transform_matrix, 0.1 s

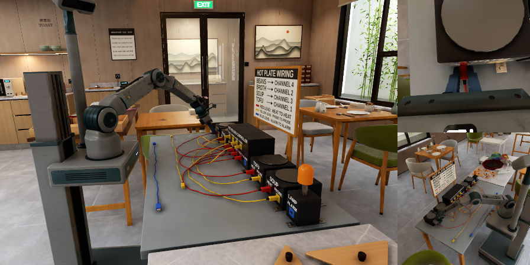R 596 520 41, 48 5 -88, 12 -99 1, 14. Base. Camera 435 -1093 441, 4 97 -24, 100 -5 -3
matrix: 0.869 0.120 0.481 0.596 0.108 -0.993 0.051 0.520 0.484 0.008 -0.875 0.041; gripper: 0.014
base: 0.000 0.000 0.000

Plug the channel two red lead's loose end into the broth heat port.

matrix: 0.868 0.116 0.483 0.595 0.105 -0.993 0.050 0.520 0.486 0.008 -0.874 0.040; gripper: 0.029
